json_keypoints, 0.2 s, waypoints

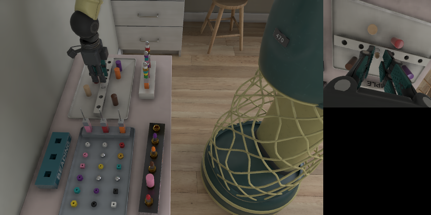R 705 -295 91, -1 0 -100, -41 -91 1, 23. Camera 716 446 796, -20 -57 -79, -94 34 0
{"arm": {"points": [705.7, -294.9, 211.3, 713.4, -275.9, 91.1, 695.9, -314.6, 91.4]}}

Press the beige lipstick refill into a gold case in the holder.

{"arm": {"points": [705.5, -294.7, 191.8, 712.6, -276.0, 71.5, 695.5, -314.8, 72.0]}}
